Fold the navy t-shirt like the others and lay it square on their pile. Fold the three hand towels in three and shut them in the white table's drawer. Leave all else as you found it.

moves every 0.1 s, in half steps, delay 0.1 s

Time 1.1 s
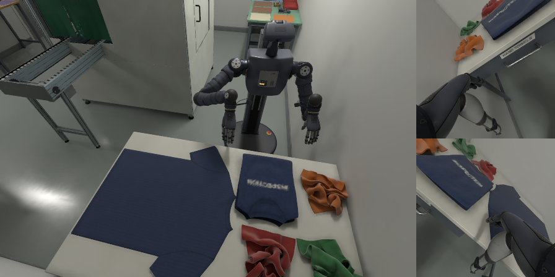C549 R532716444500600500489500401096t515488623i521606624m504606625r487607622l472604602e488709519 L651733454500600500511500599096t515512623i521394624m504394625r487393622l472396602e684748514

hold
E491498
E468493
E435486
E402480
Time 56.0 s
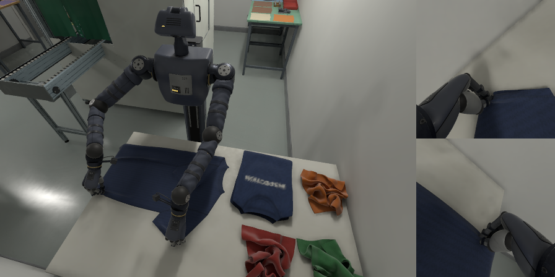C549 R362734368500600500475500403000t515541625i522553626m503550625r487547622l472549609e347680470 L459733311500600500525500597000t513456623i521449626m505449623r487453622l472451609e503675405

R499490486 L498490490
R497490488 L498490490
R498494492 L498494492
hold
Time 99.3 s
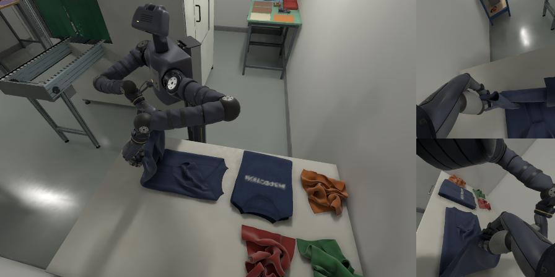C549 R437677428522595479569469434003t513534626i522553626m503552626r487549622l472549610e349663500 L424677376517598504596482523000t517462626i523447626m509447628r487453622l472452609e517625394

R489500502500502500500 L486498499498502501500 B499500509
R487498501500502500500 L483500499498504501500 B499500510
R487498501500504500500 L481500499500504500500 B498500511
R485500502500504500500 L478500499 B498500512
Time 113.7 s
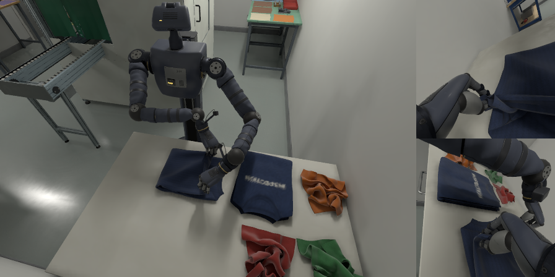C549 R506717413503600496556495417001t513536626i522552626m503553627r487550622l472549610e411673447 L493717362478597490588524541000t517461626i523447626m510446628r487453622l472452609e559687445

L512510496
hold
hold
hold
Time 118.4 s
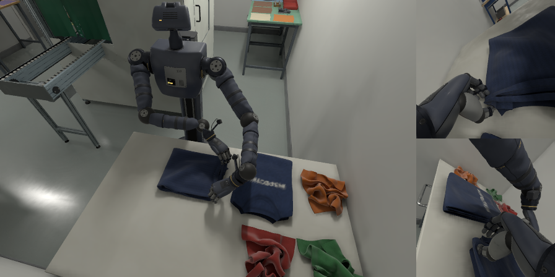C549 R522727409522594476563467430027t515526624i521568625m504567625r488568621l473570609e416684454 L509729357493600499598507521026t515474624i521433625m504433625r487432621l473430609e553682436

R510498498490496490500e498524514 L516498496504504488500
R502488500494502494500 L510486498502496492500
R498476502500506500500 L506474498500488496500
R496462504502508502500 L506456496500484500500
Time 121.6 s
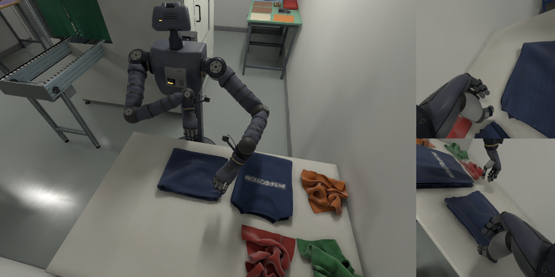C549 R480707437501600491510491401027t515526624i521568625m504567625r488568621l473570609e399679450 L512705359493600494576509565026t515474624i521433625m504433625r487432621l473430609e568676445

R502496510 B460500500
B462500500
B475500500
hold
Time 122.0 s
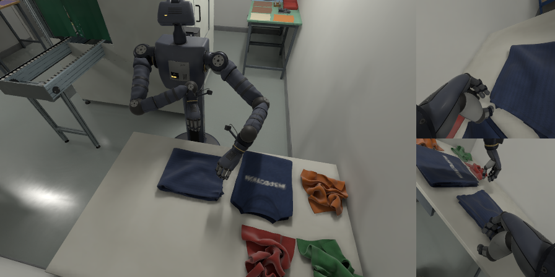C549 R484707454501600491510491401027t515526624i521568625m504567625r488568621l473570609e403679464 L516703376493600493576510564026t515474624i521433625m504433625r487432621l473430609e571676459

hold
hold
hold
hold
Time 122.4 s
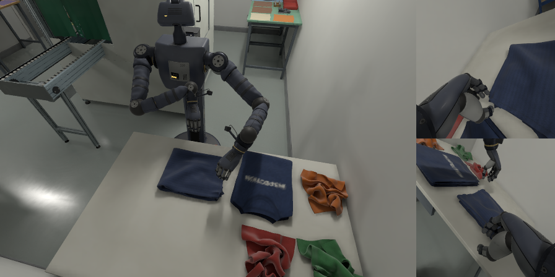C549 R484708452501600492510492401027t515526624i521568625m504567625r488568621l473570609e403679467 L515705374493600494576509565026t515474624i521433625m504433625r487432621l473430609e572676462

hold
hold
hold
hold
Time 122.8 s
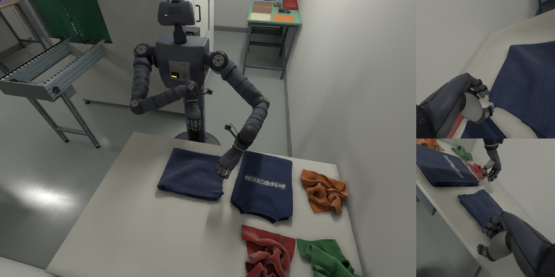C549 R484707453501600491510491401027t515526624i521568625m504567625r488568621l473570609e403679467 L516705375493600494576509565026t515474624i521433625m504433625r487432621l473430609e572676462

hold
R485500476500506500500t500496500i500504500m500504500r500504500l500504500e482478491 L482500499500508498500t500504500i500496500m500496500r500496500l500496500
R470500451502510500500t500488500i500512500m500512500r500511500l500510500e468464487 L466506491500518498500t500512500i500488500m500488500r501489500l500489500
R464500437504514500500t500480500i500520500m500516500r500516501l500520500e462464487 L458510487502522498500t500520500i500480500m500484500r501485501l500480500
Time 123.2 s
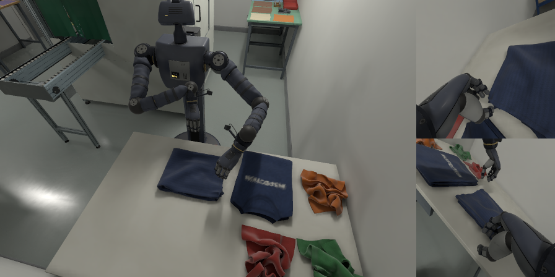C549 R482707450500600491507491401031t515524624i521570625m504570625r488570621l473572609e402677466 L513705375493600494579509561031t515476624i521430625m504430625r487430622l473428609e571676461

R464502441504514500500t500476500i500523501m500520501r500521500l500522497e468462489 L460510489502520498500t500524501i500476500m500480501r501480501l500478497
R468502447502514500500t500477500i500524500m500523501r500522500l500520494e472472493 L464508491500520498500t500525499i500476499m500474500r500478500l500481494
R470500449502512500500t500483499i500516499m500522500r500522499l500513494e476486499 L466508493500520496500t500519498m500478499r500477499
R470502451502512498500t500489498i500509498m500514499e480492501 L466510493500520496500m500487499l500492496
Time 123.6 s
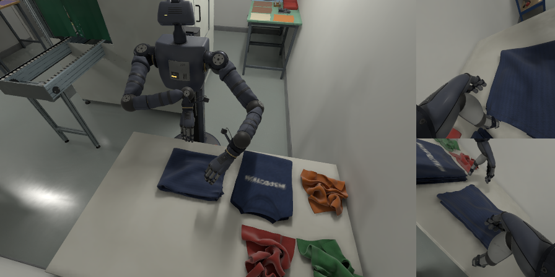C549 R475708438500600494498494400089t515495625i521601626m504597627r488597622l473597606e395670464 L505707373494600496587507549089t515505624i521400625m504402626r488404623l472402605e563677455

R470504451502514498500l499505497 L468512493500520498500t500504499i500496499
R473504453502514500500 L468512493502522498500
R477504457502512500500 L470512493502522498500
R479504461502512500500 L474512493500520498500
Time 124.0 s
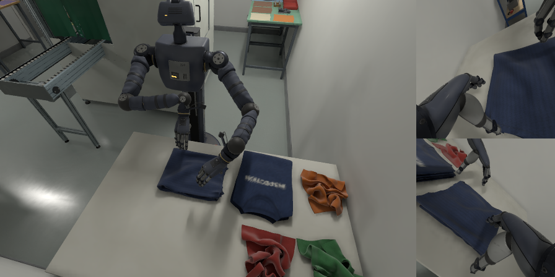C549 R469708428500600496488496401096t515488623i521606624m504606626r488607621l472602604e392669464 L498709371496600498594505534096t515512623i521395624m504394625r488393622l472396602e556678449

R479506463502514500500 L476514495500520496500
R479506465502514500500 L476514497500520496500
R481506467502512500500 L476514497500520498500
R483508471502512500500 L478516497502520498500
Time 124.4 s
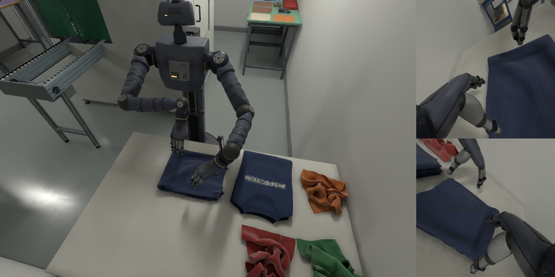C549 R464710420500600498478498402096t515487623i521606624m504606626r488607621l472602604e391669464 L493712370498600498598503520096t515512623i521395624m504394625r488393622l472396602e548677445

R485508472502514500500 L480516497502520498500
R487508474502514500500 L482516499500520498500
R489508478500512500500e506496498 L484516500500520498500
R489512480500510500500e504496498 L488518500500516498500
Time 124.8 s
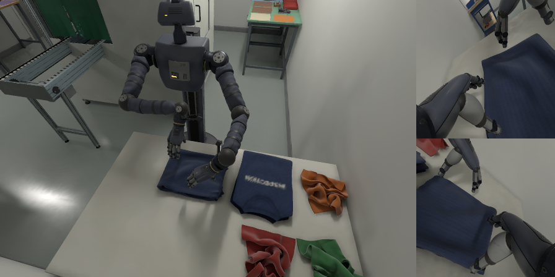C549 R461712414500600500469500405096t515487623i521606624m504606626r488607621l472602604e392670464 L489716370499600499600501505096t515512623i521395624m504394625r488393622l472396602e541675441

R489516482500508500500 L488518500500510498500
R489522482500506500500 L490520500500506498500
R494526484500506500500 L488522500500504500500
R494530486500506500500 L490524500500504500500
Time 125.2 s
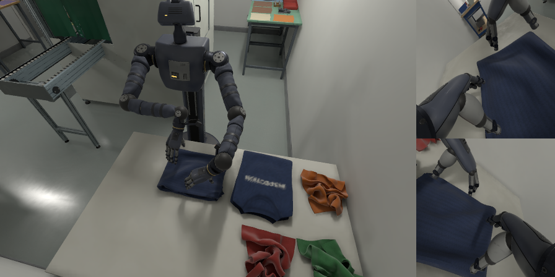C549 R459715410500600500464500407096t515487623i521606624m504606626r488607621l472602604e393670464 L487720370500600500600500498096t515512623i521395624m504394625r488393622l472396602e536675440

R494532488500506500500 L492524502500506500500
R496534490498506500500 L492524502500506500500
R498534492498506500500 L494524502500506500500
R498522496 L498516500
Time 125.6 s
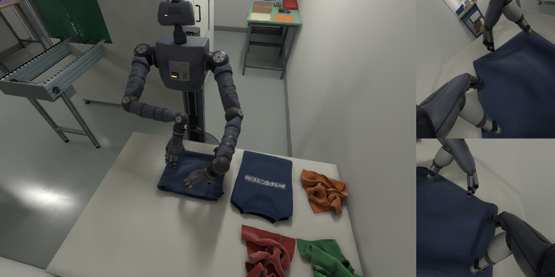C549 R458723408500600500460500409096t515487623i521606624m504606626r488607621l472602604e394673465 L485725370500600500600500494096t515512623i521395624m504394625r488393622l472396602e533676439

hold
hold
R500500502
hold
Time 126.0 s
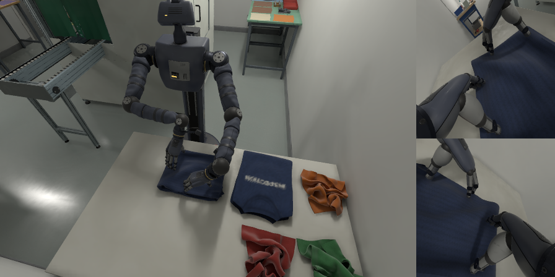C549 R458724407500600500459500409096t515487623i521606624m504606626r488607621l472602604e395674465 L485727370500600500600500492096t515512623i521395624m504394625r488393622l472396602e531676439

R500502500
R500508500 L500506500
R500514500 L498510500
R500518502 L498514500
R500518500 L500512500
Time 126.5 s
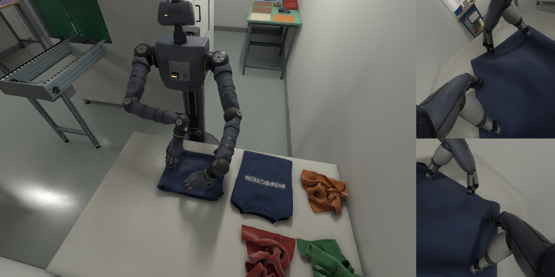C549 R458726407500600500459500409096t515487623i521606624m504606626r488607621l472602604e395675466 L485728370500600500600500493096t515512623i521395624m504394625r488393622l472396602e531676439

R500518500 L500512502
R500518500 L500512500
R500518500 L500514500
R500518500e500500500 L500512500
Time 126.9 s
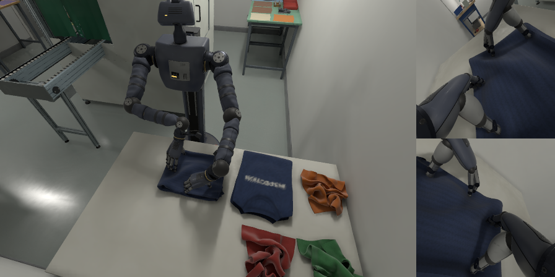C549 R458730407500600500459500409096t515487623i521606624m504606626r488607621l472602604e396677467 L485731370500600500600500493096t515512623i521394624m504394625r488393622l472396602e530677439

Re500498500
hold
hold
Rt501501500
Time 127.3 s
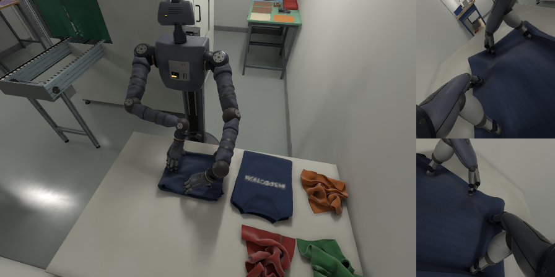C549 R458732407500600500459500409096t515487623i521606624m504607626r488607621l472602604e396677467 L485732370500600500600500493096t515512623i521394624m504394625r488393622l472396602e529677439

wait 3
Lt501500500
hold
Lm499500500
R500502500496500502500 L500502500500500504500t500501499i500501500
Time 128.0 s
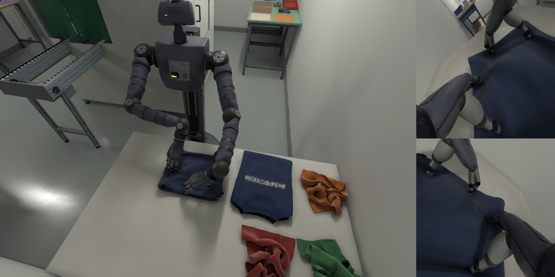C549 R458732407500600500459500409096t515488623i521606624m504607626r488607621l472602604e396677467 L485732370499600500600500493096t515512623i521394624m504394625r488393622l472396602e529677439

R500504502492500504500 L502504500500500510500t500500499i500502500
R494504500492492502500t500501500 L500504502500492508500i500502501
R484502496496482502500t501502500 L498502506500482502500t501499500i500503501
R470502491498478502500t500503500 L494502510500478500500t501497501i500505501
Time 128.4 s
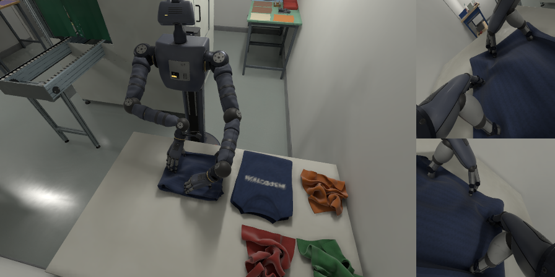C549 R457732407498600495462495407096t516487622i521606624m504607626r488607621l472602604e395678467 L485732370495600500600505496096t515512622i521396625m504394625r488393622l472396602e531678440

R460504487500478500500t499504501 L492502514500476500500t501496502m500499500
R458504487500476500500t498504501 L491502518500476500500t501496501i500503501
R458502487500476500500 L491502520502476500500i500504502
R462502487498476500500e450484510 L493502520502476500500i500504501
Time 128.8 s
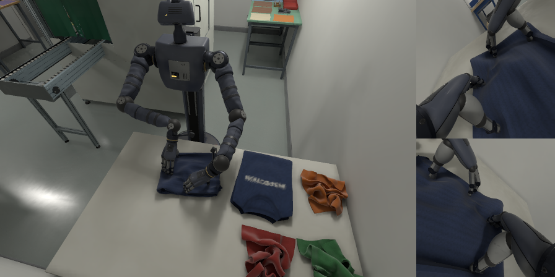C549 R450732405499600495478495402096t517489623i521606624m504607626r488607621l472602604e385676469 L483732373495600499599505513096t515509623i521399625m503393625r488393622l472396602e539684446

R468502487498476500500 L495502520500476502500m501500500e539516525
R472504489500476500500t498502500 L497502520500476502500t502499501i500502500
R476504491500476500500 L499502522500478500500i500497499
R476502491498476500500 L501504524500478500500i501494498
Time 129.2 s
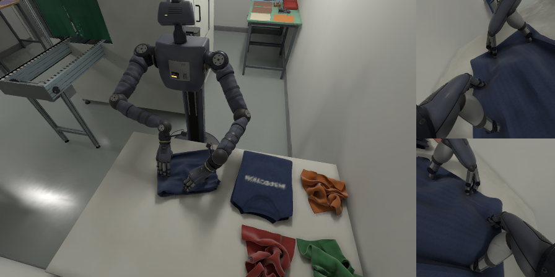C549 R444732403500600495495495400096t516490623i521606624m504607626r488607621l472602603e377673470 L482732378494600498595506530094t515508623i520405627m504394625r488393622l472396602e546688451

R478502491498476500500t498502501 L499504524500476500500t501500500i501492498
R486504492498484500500t498501500 L501502518502484500500i501491497
R494504496 L500502508502494500500i501491497
Rt498502500 L500504502i501493497
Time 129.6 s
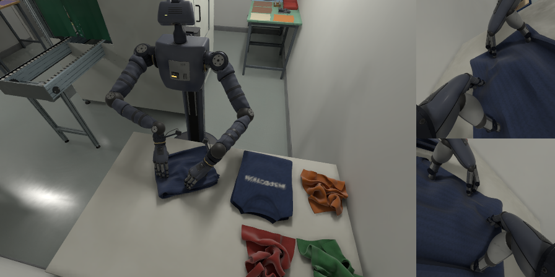C549 R441732401501600495509495401096t516490623i521606624m504607626r488607621l472602603e371671472 L482732382495600497590506542096t516508623i521399626m504393625r488393622l472396602e552690455

Li501493497
L498502500
Li500494498
hold
Li500495498
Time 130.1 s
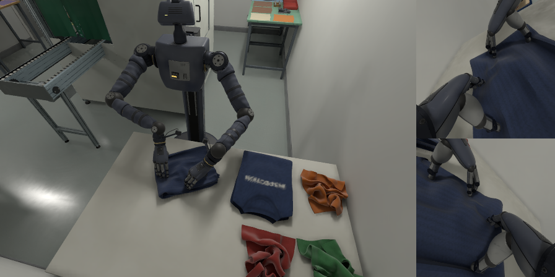C549 R441732401501600495509495401096t515490623i521606624m504607626r488607621l472603603e371671472 L482732382495600498590506543096t516508623i522395624m504393625r488393622l472396602e552690456

L500502500i499500500
Li500503501
Li500503501
Lm499501500
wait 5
Lm501500500
Li500501500
Rt499502501
hold
hold
Li500501500
Li500502501
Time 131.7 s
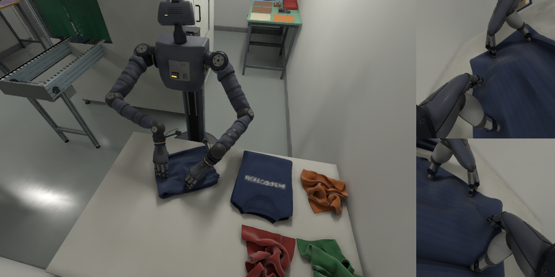C549 R441732401501600495509495401096t515491623i521606624m504607626r488607621l472603603e371671472 L482732382495600498590506543096t516508623i521395624m504394625r488393622l472396602e552690456

Li500504501
Li500505502
Li500505502
Li500505501
Rt499501500
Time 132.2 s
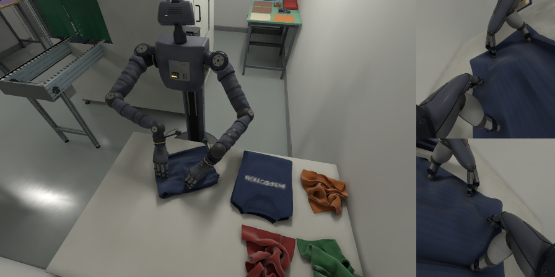C549 R441732401501600495509495401096t515491623i521606624m504607626r488607621l472603603e371671472 L482732382495600498590506543096t516508623i521399626m504394625r488393622l472396602e552690456

R496504498500498500500 L500502500500498500500
R492504496500490500500 L500502510500492500500
R486504492498482502500 L501502520500482500500i500503501
R484504490498478502500 L501502528500478500500
